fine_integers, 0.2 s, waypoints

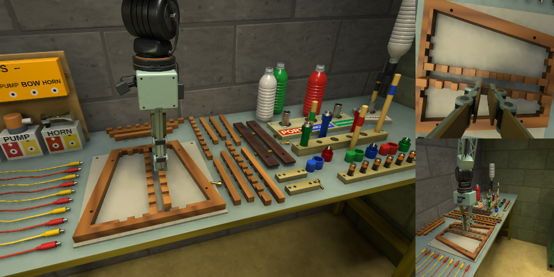R 695 -374 61, -1 6 -100, 100 0 -1, 14. Base. Camera 152 -356 429, 84 -23 -50, -27 -96 -2
69474,-37397,6107,-21889,-21821,-639,1386,0,0,0

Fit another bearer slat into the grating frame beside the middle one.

69420,-37387,5580,-21886,-21822,-644,16,1,-3,3
